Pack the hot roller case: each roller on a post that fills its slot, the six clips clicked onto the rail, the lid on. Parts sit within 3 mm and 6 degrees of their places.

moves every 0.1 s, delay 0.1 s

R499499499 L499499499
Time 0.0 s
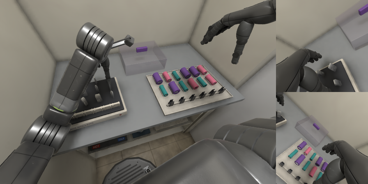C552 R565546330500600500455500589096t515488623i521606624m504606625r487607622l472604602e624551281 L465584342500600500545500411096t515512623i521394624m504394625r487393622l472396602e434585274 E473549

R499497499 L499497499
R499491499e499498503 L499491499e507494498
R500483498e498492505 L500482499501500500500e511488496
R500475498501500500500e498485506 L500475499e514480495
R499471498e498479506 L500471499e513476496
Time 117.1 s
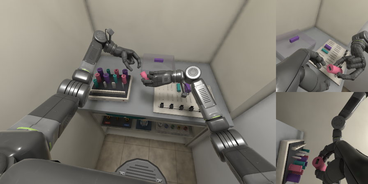C551 R509606357434542562427480435024t515527624i524566625m507566625r490542556l478542551e578606275 L496596371548556432424488436039t514480624i524426625m506426625r490460566l479461560e439583314 E509551

R499498498
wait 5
L501499498
hold
hold
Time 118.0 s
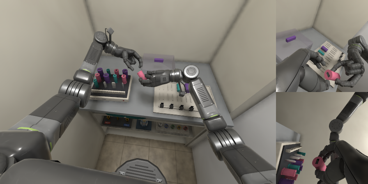C551 R508605357432540561428480433024t515527624i524566625m507566625r490542556l478542551e578606275 L497596371550553431424488436039t514480624i524426625m506426625r490460566l479461560e439583314 E509551

hold
L505506492499499497500t501499500i500502500m501502500
L510512486498498495500t501495500m500502500r500500499
L512514484t500499500m500502500r499500500
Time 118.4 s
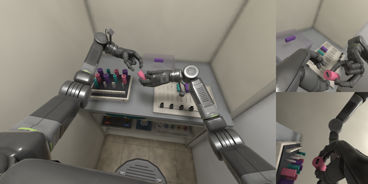C551 R508605357432540561428480433024t515527624i524566625m507566625r490542556l478542551e578606275 L498598368552551431424489435037t515479624i524427625m506427625r490460566l479461560e439587312 E509551

L509508487499499498500t501494499i499503499m500503499r500500499l500500499
L505503492t500501500i500501500m500501500r500500501l501500500
R500499499
Li500499501m500499501
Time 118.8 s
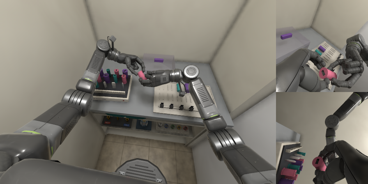C551 R508605357432540561428480433024t515527624i524566625m507566625r490542556l478542551e578606275 L501600365553549431425490435035t515478624i524428626m506428625r490460567l479461560e439592310 E509551

Lt500499500i500502500m500502500
Lt500496501i500505500m500505500
Li500506500
Lt500496500i500505500m500505500
Lt500500499i500505500m500505500
Lt500498500i500501500m500501500r500500499
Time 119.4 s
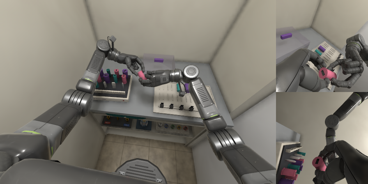C551 R507605357432540561428480433024t515527624i524566625m507566625r490542556l478542551e578606275 L501600365553549431425490435026t515476625i524434626m506434626r490460567l479461560e439592310 E509551

Lt501488497i499505498m500504498r500500498l500500499
Lt502477494i499509497m500507496r500500497l500500497
Rt503519494i499489497m499490496r500501500 Lt502472491i498512496m500511495r500500497
Rt501507499i500496499m500497499 Lt502474491i498512496r500500497l501500497
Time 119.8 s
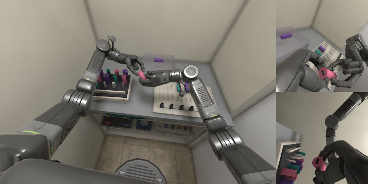C551 R508605357432540561428480433024t515527624i524566625m507566625r490542556l478542551e578606275 L501600365553549431425490435023t515473624i524435625m506434625r490460564l479461557e439592310 E509551

R501500498t500499500i500501500m500501500r500499500 Lt502475492i498513496m499512496r500500497l501499497
R501500497t500499500i499502500r500499500 Lr500500497
R502500497t500501500i499500500 Lr500500497l500500498
R504500494t500501500i500501500m500501500 L498496502r500500497l500500498
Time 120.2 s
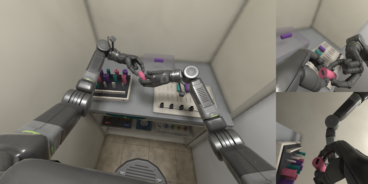C551 R508605356432540561428480433029t515524624i524568625m507568625r490541556l478542551e578606274 L501600365553549431425490435023t515473624i524435625m506434625r490460560l479460554e439592310 E509551

R507501491t500497500i500503500m500504500 L494493507
R511503486t500492500i500509500m500509500r500499504l500499501 L489489513
R516505485500501500500t500497500i500503500m500502500l501497503 L486487516501500500500r500499498l500499499
R529509493497506497500t500495500i500505500m500504500l501498505 L487491512506501504500
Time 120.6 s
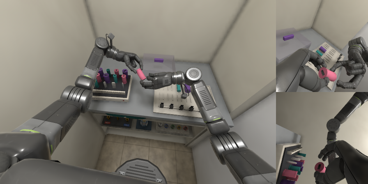C551 R511607353432541562428481434040t515519624i524574626m507574625r490540559l478540552e581608270 L498597370553549431425490435023t515473624i524435625m505434625r491460558l479460553e439586313 E509551

R542512504493512495500m499502500r500500505 L489497505512502508500
R550513513490515493500t500498500i500502500l500500502 L491502499516503511500r499499499l500499499
R552514515489517493500r500500504l500500503 L491503498518503511500
R552514516490517492500 L491503498517503511500
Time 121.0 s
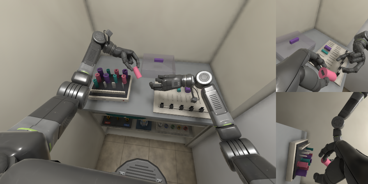C551 R529612356447552567416480449044t515517624i524576626m506576625r490540564l479539556e589607266 L493598372544566440424493436023t515473624i524435625m505434625r490459557l478459551e436585313 E509551

R551515515490517492500r500500502l500500503 L491503498517502511500r500498499
R551514516490517492500 L491503498517502511500
R551514516490517492500r500500501 L491503498517503511500
R552515516489517492500 L491504498517503511500
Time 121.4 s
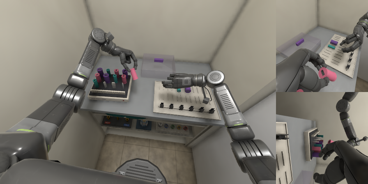C551 R549619363468566568406484471044t515517624i524576626m506576625r490540566l478539559e596604265 L489601372532584455423496437023t515473624i524435625m505434625r490457556l478459551e431588311 E509551

R551515516489517492500 L492503498517503511500
R550515516490517492500 L491504497517503511500
R550515516490517492500e512484508 L491504497517503511500
R551515516490517492500 L490505497517502511500
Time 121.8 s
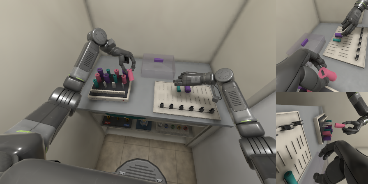C551 R569625369490577563401491494044t515517624i524576626m506576625r490540566l478539559e601599267 L485603372517595475421498439023t515473624i524435625m505434625r490457556l478459551e426590309 E509551

R549516516490516492500 L491505497517502511500e484505492
R538521512492513494500 L491504498517502511500
R524526508495508496500 L492504498516503510500
R510520503498504498500 L494503498510502507500
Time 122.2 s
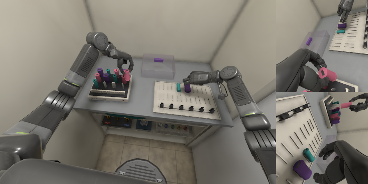C551 R584633374506584554401499512044t515517624i524576626m506576625r490540566l478539559e602594271 L482605373503600496419500441023t515473624i524435625m505434625r490457556l478459551e421592305 E509551

R504509500 L497501498505501503500
R500500499
hold
hold
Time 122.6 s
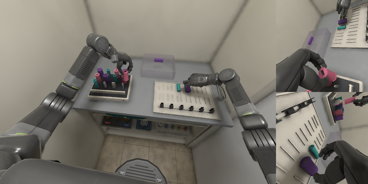C551 R586636374507584554401500513044t515517624i524576626m506576625r490540566l478539559e601595271 L481606373500600500419500442023t515473624i524435625m505434625r490457556l478459551e420592305 E509551

hold
hold
R499498499 L499499499
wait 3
L499498499
Le512507499
Le524515497
Le534520496
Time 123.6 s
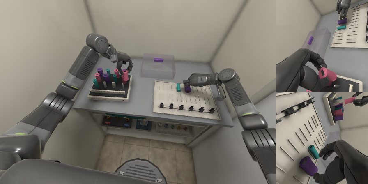C551 R586636374507584554401500513044t515517624i524576626m506576625r490540566l478539559e601595271 L481605373500600500419500442023t515473624i524435625m505434625r490457556l478459551e423595304 E509551

R499499499 Le536518496
L500499499e538515496
Le539512496
Le534508496
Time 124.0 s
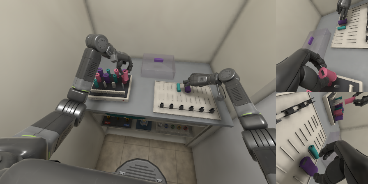C551 R585636374507584554401500513044t515517624i524576626m506576625r490540566l478539559e601595271 L481605373501600500419501442023t515473624i524435625m505434625r490457556l478459551e437601302 E509551

hold
hold
hold
hold
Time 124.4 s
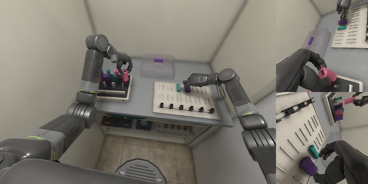C551 R585636374507584554401500513044t515517624i524576626m506576625r490540566l478539559e601595271 L481606373500600500419500442023t515473624i524435625m505434625r490457556l478459551e441602301 E509551

L478500502e479497501
L458501504e466496500
L441502506
L440501506
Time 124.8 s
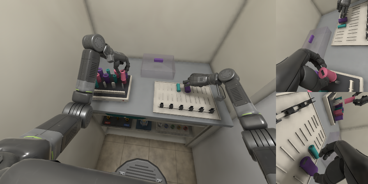C551 R585636374507584554401500513044t515517624i524576626m506576625r490540566l478539559e600595271 L471606374500600500419500442023t515473624i524435625m505434625r490457556l478459551e432601301 E509551

L440501506
L444503506
L454511504
L467517503
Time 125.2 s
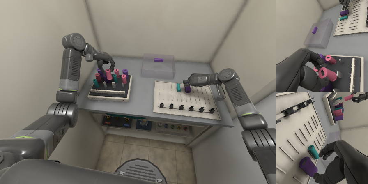C551 R585636374507584554401500513044t515517624i524576626m506576625r490540566l478539559e601595271 L450607376501600500419500442023t515473624i524435625m505434625r490457556l478459551e421599300 E509551

L482515501
hold
hold
L500498499500500501500i497513496m500512495
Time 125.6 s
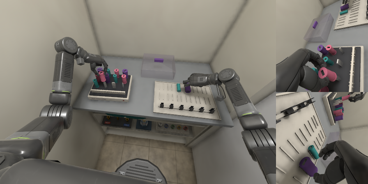C551 R586636374507584554401500513044t515517624i524576626m506576625r490540566l478539559e601595271 L444612377501600500419500442023t515473624i524435625m505434625r490457556l478459551e419600298 E509551

hold
R500505500 L500501498
R501518504 L501506497501500500500
R501527505 L501509497502500500500
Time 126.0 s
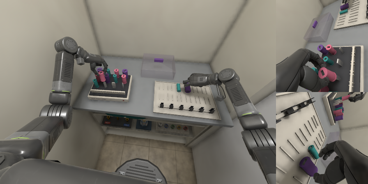C551 R586637374507584554401500513044t515517624i524576626m506576625r490540566l478539559e600595272 L444613377500600500419500442023t515473624i523435625m506434625r490457556l478459551e419600298 E509551

R500527504 L501509498
R500519501500500500500 L500508499
R500512499 L500508499
R501506498t500505500i500494500m500495500 L500512498
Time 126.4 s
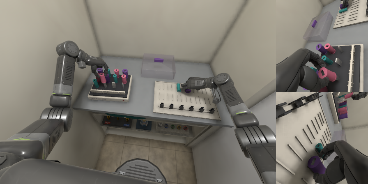C551 R586647376507584554401500513044t515517624i524576626m506576625r490540566l478539559e596596274 L444616377500600502419501442023t515473624i523435625m506434625r490457556l478459551e419602296 E509551

L500518499
Rt500505500i500494500m500495500 L500523499
Rt500504500m500495500 L500525499
Rt500499500i500499500m500495500 L500522499
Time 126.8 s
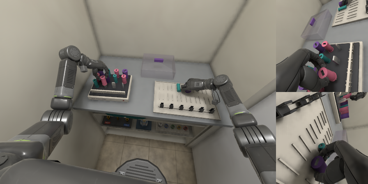C551 R586648376507584554401500513035t515521625i524572626m506572625r490540566l478539559e596596275 L444622377500600501419501442023t515473624i523435625m506434625r490457556l478459551e419604294 E509551

Rt501506499i499496499m500498499 L500516499
Rt501516496i499491498m500494497r500500497l501500498 L500508499t500487497i499507498m500506498
Rt502526493i499487497m500490496 L499503498t499500500i500501500m500501500
R499491499t502526492i499487496m500489496r500500497l501501497 L499499498t500501500i500499500m500499500
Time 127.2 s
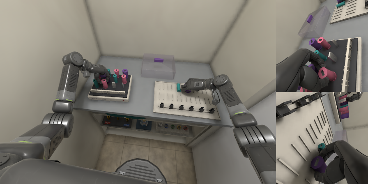C551 R586648376507584554401500513033t515522624i524570625m506570625r490540565l479539558e596596275 L444629377500600502418501442024t515473624i523435625m505434625r490457556l478459551e420606292 E509551

R498476499t503526492i498486496m499488496r500500497 L498499498t500501500i500498500m500498500
R489465499503498499500r500500497l501500498 L498492498t500502500i500498500m500498500
R474464497506495498500t503525493r500500497l500500498 L499480498499500499500t500502500i500497500m500497500e502495507
R457472495510492496500m500488496r500500497l500500498 L505471500497499497500t500505500i500495500m500495500r500501501l500501501
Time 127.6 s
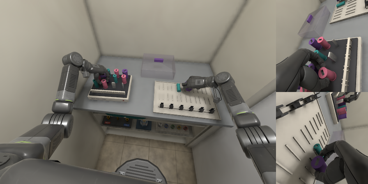C551 R584640376507583556401500512031t515523624i524570625m506570625r490540561l479540555e599596272 L443628376500600501419501442029t515475625i523432626m505431625r490457556l478459551e419605293 E509551

R447479494512490496500 L512471503492497494500t500508500i500491500m500491500r500501502l501502503
R442482495514489495500r500501497l500501498 L519476505488495492500m501493500r500502506l501502505
R441484495514488496500 L521480506485494491500r500501504l500501503
R441484495514488495500 L522483506485494491500l500500502
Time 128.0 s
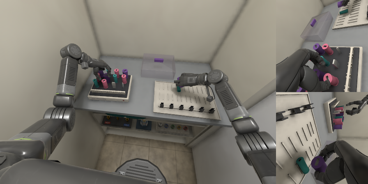C551 R564631375504573569400505500031t515523624i524570625m506570625r490541558l479541553e597601269 L449618378508599491421500439044t515483625i523423626m506423625r490459560l479461555e424600300 E509551

R443484495514488496500r500501499l500501499 L522484505485494491500r500500502l500500502
R442483495514489496500 L522484505485494491500
R442484495514489496500 L521484505486494491500r500500502
R442484495514488495500r499501499l500500499 L521484505486494491500r500500502l500500502
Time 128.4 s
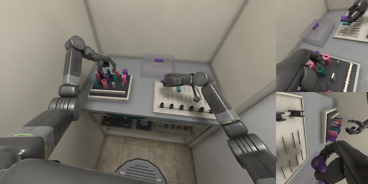C551 R542625374496559580402512486031t515523624i524570625m506570625r490542557l478542552e591604269 L457612379521594472426496433046t515484625i523422626m506423625r490459562l478461557e430593307 E509551

R443484495514488495500 L521485505486494490500r500500502
R443483495514488496500 L522485505486494490500r500500502
R443484495514489496500 L522485505486494491500r500500502l501500501
R443484496514489496500 L522485505485494491500
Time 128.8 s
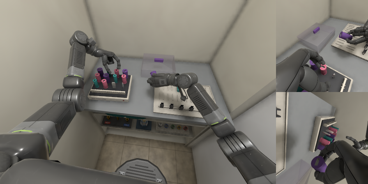C551 R520619373487545588406522475031t515523624i524570625m506570625r490542556l478542551e584606272 L466607381535584458431493428046t515484625i523422626m506423625r490459565l478461559e435586312 E509551

R442484496514489495500 L521485505485494491500
R442483496514488495500 L522486504485494490500
R443484496513488495500 L522486504486494491500
R455487496511491497500 L518488503489495493500
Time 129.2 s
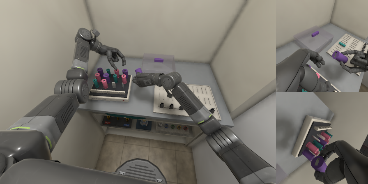C551 R498613372476529592412533466031t515523624i524570625m506570625r490542556l478542551e574605278 L474601383548569446435486425046t515484625i523422626m506423625r490459566l479461559e439579316 E509551

R475492497506495498500 L511492501494497496500
R493497498
hold
R501499498
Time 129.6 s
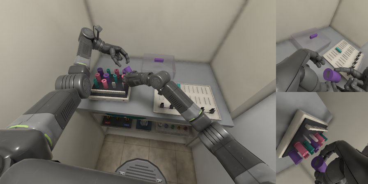C551 R489610371471523593415538464031t515523624i524570625m506570625r490542556l478542551e571604279 L478599383553562442437483424046t515484625i523422626m506423625r490459566l479461559e440577317 E509551

hold
hold
R502499498
hold
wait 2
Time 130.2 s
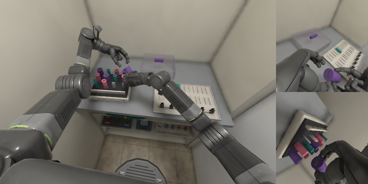C551 R489610371471524593415538463031t515523624i524570625m506570625r490542556l478542551e571605279 L478599383553562442437484424046t515484625i523422626m506423625r490459566l479461559e440577317 E509551

L507506494498501498500t500499500i500501500
L512512489497502497500t500495499i500503499m500503499
L514515487497502497500t500498500i500502500m500502500
L511510489t501493499i500503499m500503499
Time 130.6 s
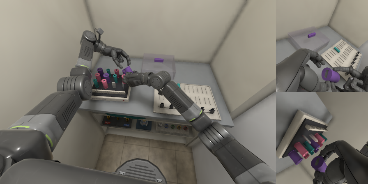C551 R489610371471524593415538463031t515523624i524570625m506570625r490542556l478542551e571605279 L481603381554559440435483426041t515481624i523425625m506425625r490459566l479461559e441580316 E509551

L507505492t500501500i501500500m500500501
hold
Li500499501
Lt500498501i500502501m500503500
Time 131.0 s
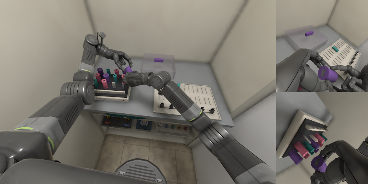C551 R489610371471524593415538463031t515523624i524570625m506570625r490542556l478542551e571605279 L483604379554559439435483426042t515481624i524425625m506425626r490459566l479461559e442583315 E509551

Lt500496500i500505500m500506499
Lt500495500i500506499
Lt500495500i500507500m500505500
Lt500501500m500500501
Lt501492498i499503499m500504499r500500499
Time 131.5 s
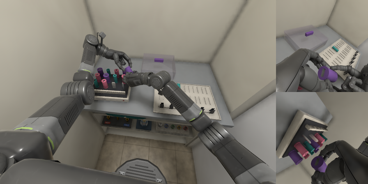C551 R489610371471524593415538463031t515523624i524570625m506570625r490542556l478542551e571605279 L483604379554559439435483426033t515478625i524430626m506430626r490459566l479461559e442583315 E509551

Lt502481495i499507497m500508496r500500497l500500498
Lt502473492i498510496m499512495
Rt501520495i499489498m500491497 Lt502475493i498511497r500500497l501500497
R501499498t500507499i500496499m500497499 Lt502475493i498512497r500500497
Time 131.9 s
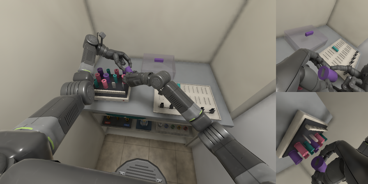C551 R489610371471524593415538463031t515523624i524570625m506570625r490542556l478542551e571605279 L483604379554559439435483426030t515476624i524431625m506430625r490459563l479461558e442583315 E509551

R502499498t500499500i500501500m500501500 Lm500512496l501499498
R502500498t500499500 Lr500500497l500500498
R502500497t500501500 L500498499
R504501493t501500500i500501500 L498495502r500500497l500500498
R507502489t501497500i500504500m500504500 L494491506
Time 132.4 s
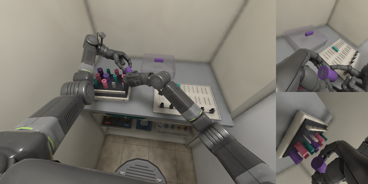C551 R489611371471524593415538463036t514521625i524571625m506571625r490542556l478542551e572605279 L483604379554559439435483426030t515476624i524431625m506430625r490459559l479461554e442582315 E509551

R510505485t501492500i500509500m500509500r500498503l500499501 L490486511
R514507484500501500500t500498500i500503500m500503500r500498506l501498505 L487484513501500501500r499499498l500499498
R528509490495505502500t500501500i500499500r500500505l501499504 L487488507506502504500
R544510499489509504500m500497500r500500503l501498504e518504487 L488495498512504508500
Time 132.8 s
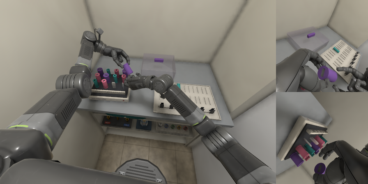C551 R493613366471524593415538464046t515516625i524577626m506577625r490540560l478540554e577608274 L479600384553559440435484426030t515476624i524431625m506430625r490459557l479460552e440572319 E509551

R555510506484513506500r500500502l500499504 L489501492516505510500
R556510507483514506500r500500502l500499504 L490502490517506511500r500498499l500499499
R556510507484514506500r500500502 L490502490516506511500
R556510507484513506500r500500502 L491502490516506511500
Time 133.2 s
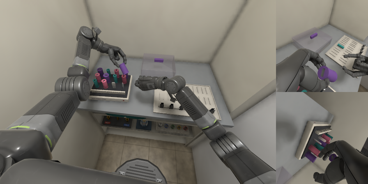C551 R513618368484540590407525472041t515519625i524575626m506575625r490541563l478539558e584608270 L473601382541576450432489428030t515476624i524431625m506430625r490458556l478459551e438582315 E509551

R556510507484514506500r500500502 L490502491516506510500
R556510508484514506500 L490502491517506510500
R555510508484514505500r500500501 L490502490516506511500
R556510508484513505500r500499501 L490502490516506511500
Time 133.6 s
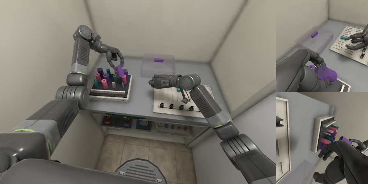C551 R531622370494556583403514483041t515519625i524575626m506575625r490541565l478539559e590606269 L469603380528589463428494431030t515476624i524431625m506430625r490457556l478458551e436588312 E509551

R556511508483514505500 L490503490516506511500e486516487
R556511508483514506500 L489503491517506510500
R555510508484514506500 L489505491516506510500
R553512508485513505500 L488507491516505510500
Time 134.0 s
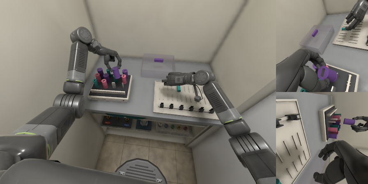C551 R555628373503574567400504500041t515519625i524575626m506575625r490540566l478539559e596600270 L464605378511598485423499436030t515476624i524431625m506430625r490457556l478458551e430596305 E509551

R544518506487510504500 L487515492512504509500
R530524504491507503500 L488521495509503506500
R514519501 L491518497
R505509500
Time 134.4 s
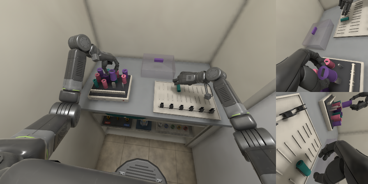C551 R570636375506584555401499512041t515519625i524575626m506575625r490540566l478539559e596598273 L459611376500600499420500440030t515476624i524431625m506430625r490457556l478458551e425602299 E509551

hold
hold
Lt502476493i499513497m500511497
R499499499
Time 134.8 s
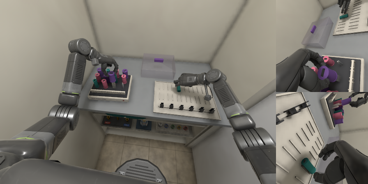C551 R571637375507584554401500513041t515519625i524575626m506574625r490540566l478539559e596598273 L459612376500600500420500440030t515476624i524431625m506430625r490457556l478458551e425602299 E509551

hold
R498499500
hold
hold
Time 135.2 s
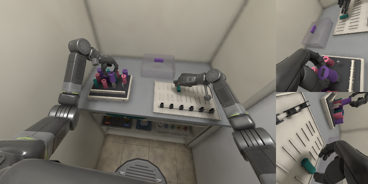C551 R571637376507584554401500513041t515519625i524575626m506575625r490540566l478539559e596598273 L459612376500600500420500440030t515476624i524431625m506430625r490457556l478458551e425602299 E509551

hold
R500511502499501500500t500503500i500497500m500498500 L499504499501501500500
R500523505i500498500m500499500 L499509499
R500529504t501511498i499494499m500495499r500501498l501501499 L499511499
R500523502t500503500i500497500m500497500r500501500l501500500 L499509499
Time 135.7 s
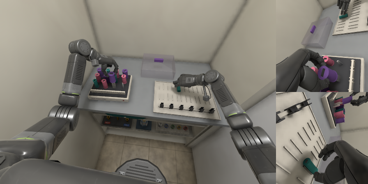C551 R571643377507584553401500514037t515521625i524572625m506573625r490540566l478539559e593599275 L459614376500600500419500441030t515476624i524431625m506430625r490457556l478458551e425603298 E509551

R500516500t500508498i500495499m500496499r500500499 L500508499
R500509499t499498501i500500501m500500501r500500501l500500501 L500509498
R500504498t499502500i500496500m500496500 L500515499
Rt500501501r500500501 L500521499
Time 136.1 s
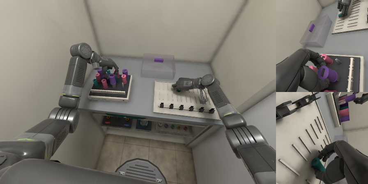C551 R571649377507584554401500514028t515527624i523569625m506570625r490540566l479539559e591599275 L459618376500600500419500441030t515476624i524431625m506430625r490457556l478458551e425604296 E509551

Rt500504500i500494500m500495500 L500525499
Rt500504500i500495500m500496500 L500523499
Rt500499500i501500500m500496500 L500518499
Ri500501499m500496500 L500512499t502481495i498510498m500508498
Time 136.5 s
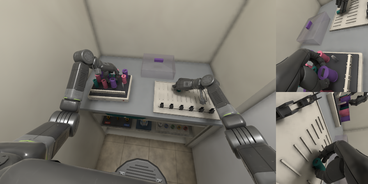C551 R571649377507584554401500514021t515528625i524564626m506564625r490540566l479539560e591599275 L459627376500600500419500441030t515476624i524431625m506430625r490457556l478458551e425607293 E509551

Rm500496501 Lt500494499i499503499m500503499
R500496499t501507498i499496499m500499499 L499501498t500501500i500499500m500499500
R499484499t501516496i499492499m500496498r500500497l500500498 Lt500501500m500499500
R497470499502499499500t501517496i499492499m500495497l501500497 L498497498t500502500i500498500m500498500
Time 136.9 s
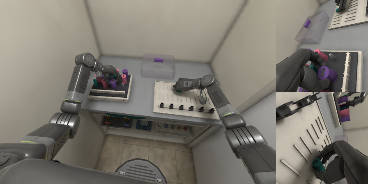C551 R571649377507584554401500514021t515528624i524564625m506562625r490540566l479539560e591599275 L459629376500600501419501441033t515477624i524429625m506429626r490457556l478458551e425608293 E509551

R486463497507497498500t501517496i499491498m500494497r500500497 L499487498t500502500i500498500m500498500
R474467493512495496500i498490497m500493497r500500497l501501497 L500476498499499500500t500503500i500497500m500497500
R464475491516493495500t502517495i498488496m499492497r500500497 L505470499497495498500
R461480491518492495500l500500498 L511471500495491496500i500499500r500502502l500501502
